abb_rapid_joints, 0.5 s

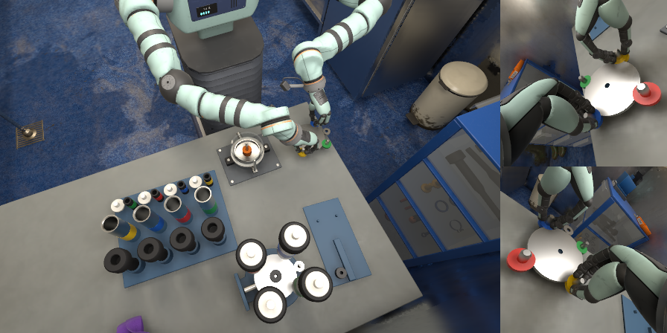R joints 85 15 -51 53 97 -72 -6, 620 86 834, 0 0 -100, 32 95 0, 9, tips 13 28 104, 21 49 105, 6 49 105. L joints 77 58 -69 116 75 -105 127, 541 169 835, 0 0 -100, -96 -29 0, 7, tips 13 -27 105, 20 -46 106, 5 -46 106. Torso joints 168. Base. Camera 941 -194 1578, -40 13 -91, 36 93 -2
T_ROB_R: MoveAbsJ [84.6,15.4,-51.4,53.3,97.3,-71.7,-6.1], vmax, fine, tool0;
T_ROB_R: g_MoveTo 9.0;
T_ROB_R: Set_thumb [12.6,27.6,104.1];
T_ROB_R: Set_index [20.5,49.3,105.3];
T_ROB_R: Set_middle [5.6,49.2,105.1];
T_ROB_L: MoveAbsJ [77.4,58.4,-69.1,116.3,75.4,-105.0,126.9], vmax, fine, tool0;
T_ROB_L: g_MoveTo 7.0;
T_ROB_L: Set_thumb [12.9,-26.7,105.0];
T_ROB_L: Set_index [20.3,-46.1,105.9];
T_ROB_L: Set_middle [5.4,-46.5,106.0];
Set_torso [168.3];
Set_base [0.0,0.0,0.0];

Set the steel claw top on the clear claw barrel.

T_ROB_R: MoveAbsJ [84.6,15.4,-51.4,53.1,97.4,-71.8,-6.2], vmax, fine, tool0;
T_ROB_R: g_MoveTo 0.0;
T_ROB_R: Set_thumb [13.6,34.7,102.7];
T_ROB_R: Set_index [19.2,43.2,103.9];
T_ROB_R: Set_middle [4.7,43.3,103.7];
T_ROB_L: MoveAbsJ [77.4,58.4,-69.2,116.3,75.4,-104.8,126.9], vmax, fine, tool0;
T_ROB_L: g_MoveTo 0.0;
T_ROB_L: Set_thumb [14.6,-45.1,98.8];
T_ROB_L: Set_index [18.6,-39.8,102.7];
T_ROB_L: Set_middle [4.5,-37.9,101.4];
Set_base [-0.2,0.1,0.0];
